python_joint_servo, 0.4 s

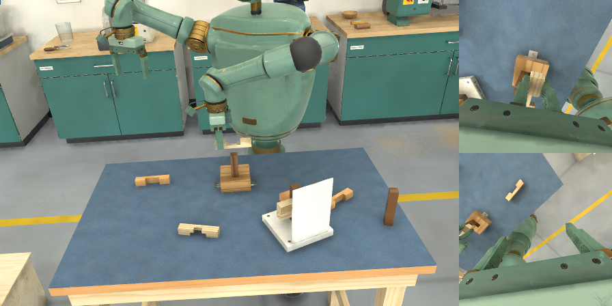R joints 146 57 -119 109 -101 117 -172, 412 -300 365, 0 0 -100, 0 -100 0, 110. L joints 111 12 -112 105 123 -82 53, 402 16 156, 0 2 -100, -86 -51 -1, 23. Torso joints 339. Base. Camera 1356 613 785, -74 -44 -51, -48 88 -6
right.servo_j([2.555, 0.996, -2.084, 1.909, -1.764, 2.039, -3.009])
right.gripper.move(0.110)
left.servo_j([1.946, 0.213, -1.957, 1.840, 2.146, -1.435, 0.926])
left.gripper.move(0.023)
torso.move(0.339)
base.move(0.000, 0.000, 0.000)

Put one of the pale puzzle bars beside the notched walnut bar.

left.servo_j([1.775, 0.166, -2.026, 1.775, 1.936, -1.339, 0.914])
left.gripper.move(0.000)
